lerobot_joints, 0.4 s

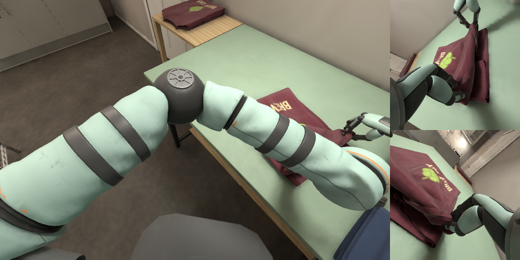R joints 33 103 -46 107 149 -21 -53, 492 -397 52, 19 13 -97, 79 56 23, 2, tips 13 23 104, 18 37 104, 4 38 105. L joints 108 -5 -83 85 90 -108 143, 366 -225 52, -4 1 -100, -99 13 4, 0, tips 14 -24 104, 18 -37 104, 4 -36 104. Torso joints 176. Base. Camera 180 10 477, 52 11 -85, 15 -99 -4
{"right_j1.pos": 32.8, "right_j2.pos": 102.9, "right_j3.pos": -46.0, "right_j4.pos": 106.9, "right_j5.pos": 148.6, "right_j6.pos": -20.9, "right_j7.pos": -52.5, "right_grip.pos": 2, "right_thumb_x.pos": 13.2, "right_thumb_y.pos": 22.8, "right_thumb_z.pos": 103.9, "right_index_x.pos": 17.7, "right_index_y.pos": 36.8, "right_index_z.pos": 103.6, "right_middle_x.pos": 3.8, "right_middle_y.pos": 37.7, "right_middle_z.pos": 105.1, "left_j1.pos": 107.8, "left_j2.pos": -5.2, "left_j3.pos": -83.4, "left_j4.pos": 85.1, "left_j5.pos": 90.0, "left_j6.pos": -108.3, "left_j7.pos": 142.5, "left_grip.pos": 0, "left_thumb_x.pos": 14.1, "left_thumb_y.pos": -24.2, "left_thumb_z.pos": 103.8, "left_index_x.pos": 17.6, "left_index_y.pos": -37.0, "left_index_z.pos": 103.6, "left_middle_x.pos": 3.8, "left_middle_y.pos": -35.9, "left_middle_z.pos": 104.1, "t1.pos": 175.8, "forward.pos": 0.0, "left.pos": 0.0, "turn_left.pos": 0.0}

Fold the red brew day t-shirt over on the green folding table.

{"right_j1.pos": 29.0, "right_j2.pos": 102.5, "right_j3.pos": -43.6, "right_j4.pos": 106.6, "right_j5.pos": 152.9, "right_j6.pos": -19.7, "right_j7.pos": -58.2, "right_grip.pos": 0, "right_thumb_x.pos": 15.9, "right_thumb_y.pos": 53.4, "right_thumb_z.pos": 90.8, "right_index_x.pos": 14.2, "right_index_y.pos": 18.8, "right_index_z.pos": 92.7, "right_middle_x.pos": 4.5, "right_middle_y.pos": 28.0, "right_middle_z.pos": 98.8, "left_j1.pos": 107.1, "left_j2.pos": -5.5, "left_j3.pos": -83.9, "left_j4.pos": 85.0, "left_j5.pos": 88.7, "left_j6.pos": -106.4, "left_j7.pos": 140.5, "left_grip.pos": 0, "left_thumb_x.pos": 16.3, "left_thumb_y.pos": -53.6, "left_thumb_z.pos": 90.6, "left_index_x.pos": 14.3, "left_index_y.pos": -18.3, "left_index_z.pos": 91.8, "left_middle_x.pos": 5.0, "left_middle_y.pos": -27.9, "left_middle_z.pos": 98.6, "t1.pos": 175.9, "forward.pos": -0.1, "left.pos": 0.0, "turn_left.pos": 0.0}
